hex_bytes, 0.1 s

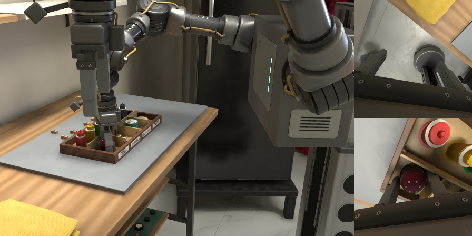R -204 507 1075, 0 100 0, -36 0 93, 58. L -125 197 605, 0 100 0, -1 0 100, 110. Camera 549, 1 36 93, 100 -2 0

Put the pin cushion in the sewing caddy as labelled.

8008008008008008006C4800800800800800800000
